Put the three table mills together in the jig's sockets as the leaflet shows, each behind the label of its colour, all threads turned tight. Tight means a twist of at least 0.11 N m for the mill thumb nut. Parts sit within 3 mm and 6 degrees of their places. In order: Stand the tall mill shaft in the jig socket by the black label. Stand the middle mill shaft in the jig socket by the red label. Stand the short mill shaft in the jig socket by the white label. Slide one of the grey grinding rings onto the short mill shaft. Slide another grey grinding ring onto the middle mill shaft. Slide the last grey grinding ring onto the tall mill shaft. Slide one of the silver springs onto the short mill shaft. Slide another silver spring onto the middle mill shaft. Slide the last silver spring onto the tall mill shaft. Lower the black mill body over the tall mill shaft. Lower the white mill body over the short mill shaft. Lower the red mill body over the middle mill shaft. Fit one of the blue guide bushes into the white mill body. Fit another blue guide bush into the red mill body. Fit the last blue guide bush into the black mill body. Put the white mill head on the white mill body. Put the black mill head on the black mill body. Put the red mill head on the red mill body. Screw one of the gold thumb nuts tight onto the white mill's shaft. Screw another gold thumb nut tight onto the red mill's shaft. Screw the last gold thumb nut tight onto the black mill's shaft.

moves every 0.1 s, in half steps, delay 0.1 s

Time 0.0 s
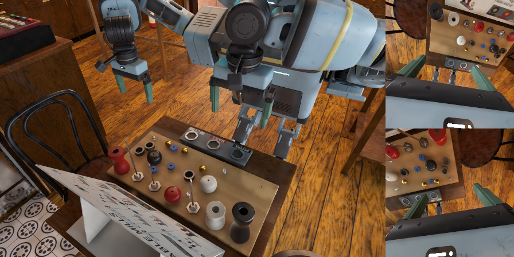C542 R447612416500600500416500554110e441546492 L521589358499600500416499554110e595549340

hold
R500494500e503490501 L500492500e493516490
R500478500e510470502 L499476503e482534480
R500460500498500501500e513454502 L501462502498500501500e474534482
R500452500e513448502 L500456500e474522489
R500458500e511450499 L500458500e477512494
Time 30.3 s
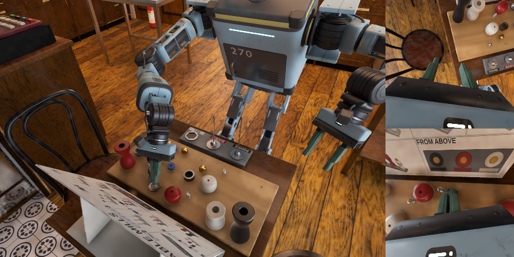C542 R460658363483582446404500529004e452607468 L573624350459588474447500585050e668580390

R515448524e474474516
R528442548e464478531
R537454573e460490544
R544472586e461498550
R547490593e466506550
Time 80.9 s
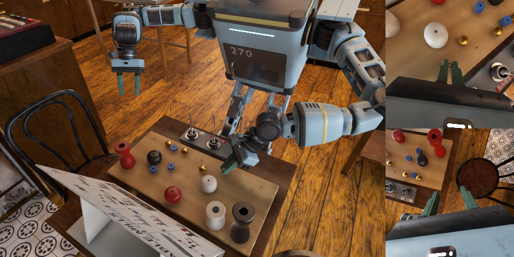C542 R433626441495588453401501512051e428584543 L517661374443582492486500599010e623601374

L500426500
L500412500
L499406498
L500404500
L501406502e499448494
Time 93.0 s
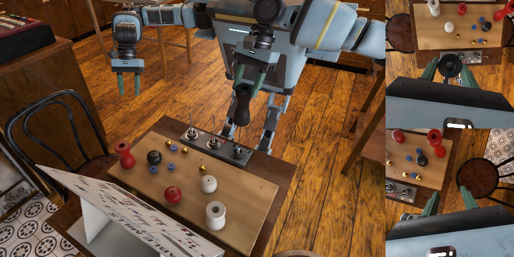C542 R433626441495588453401501512051e428584543 L531600395475594477432500573053e612560373

Re500502500 L500588500e505542493
L500588500e503542494
L500586500e503546494
L501580502e500544496
L503568501e499536498
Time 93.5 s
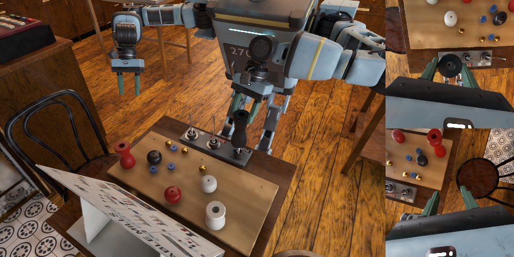C542 R433626441495588453401501512051e428584543 L531626395475594476431500573053e613575371

L501548502
L500530500
L500522500
L500520500
L500510500
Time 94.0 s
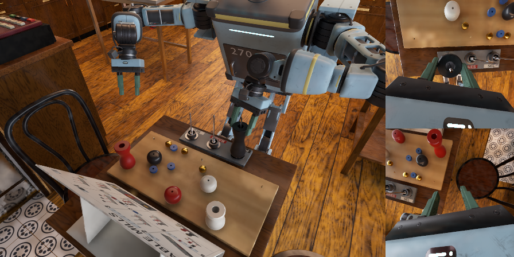C542 R433626441495588453401501512051e428584543 L531635394475594476432500573053e612580371

hold
hold
hold
L500502500500502500511
hold
hold
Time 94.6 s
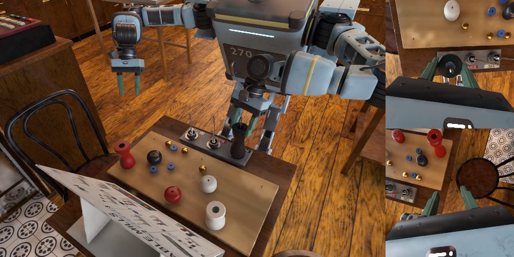C542 R433626441495588453401501512051e428584543 L531636395475594476432500573060e613580371

hold
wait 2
L500482500
L500464500
L499444498
L498434492
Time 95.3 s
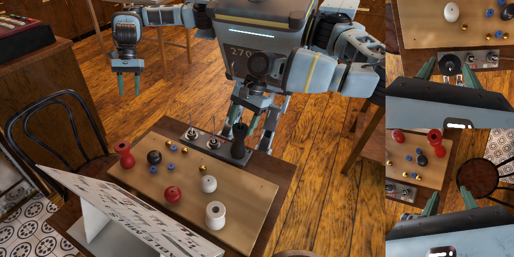C542 R433626441495588453401501512051e428584543 L531632394475594476432500573064e613579371

L487450466
L476478438
L467506418
L464524408500500500503e491510500
L464534403
